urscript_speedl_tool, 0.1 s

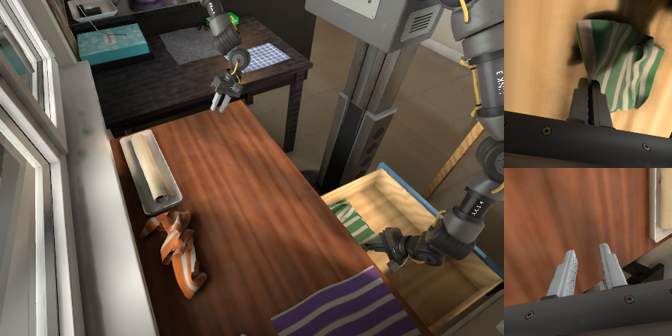R -144 695 916, -46 85 -27, -75 -53 -40, 30. L 397 905 425, -45 79 41, -37 -59 72, 3. Camera 1606, -1 76 65, 100 1 0

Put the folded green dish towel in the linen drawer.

speedl(in_tool([0.000, 0.000, 0.000, 0.00, 0.00, 0.00]), a=5) # right
rq_move(185) # right
speedl(in_tool([0.005, -0.071, -0.017, 0.05, -0.02, 0.00]), a=5) # left
rq_move(254) # left
